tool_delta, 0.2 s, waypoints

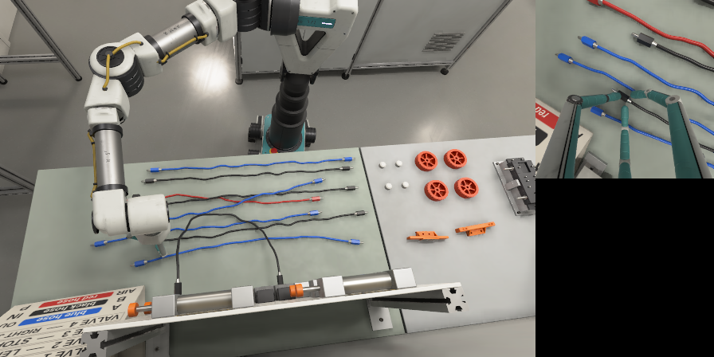R -282 884 152, -25 97 -2, 97 25 7, 23, tips 0 -15 199, 17 10 200, -16 10 199. Base. Camera 904, 6 93 37, 100 -6 0

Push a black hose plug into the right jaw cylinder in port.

R500499509502501500505t500493503i500500500m500500500 B500499500
